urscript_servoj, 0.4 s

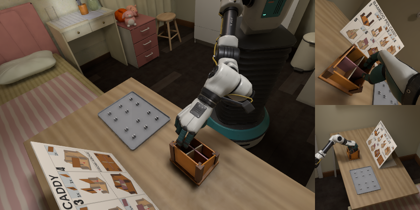R joints 62 12 56 -26 -71 31, 703 -453 109, 6 -27 -96, 74 -64 23, 21, tips 15 29 125, 24 65 126, 7 65 125, -9 41 64, -22 39 58. Torso joints 221. Base. Camera 1020 -485 601, -70 -10 -71, -3 99 -11
servoj([1.0742, 0.2143, 0.9811, -0.4604, -1.2375, 0.5465])
rq_move(200)
set_thumb([0.015, 0.029, 0.125])
set_index([0.024, 0.065, 0.126])
set_middle([0.007, 0.065, 0.125])
set_ring([-0.009, 0.041, 0.064])
set_little([-0.022, 0.039, 0.058])
set_torso([0.221])
set_base([0.000, 0.000, 0.0000])

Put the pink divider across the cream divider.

servoj([1.0261, 0.2143, 1.2666, -0.4346, -1.4564, 0.4493])
rq_move(202)
set_thumb([0.015, 0.030, 0.125])
set_middle([0.006, 0.065, 0.125])
set_ring([-0.009, 0.040, 0.065])
set_little([-0.021, 0.039, 0.059])
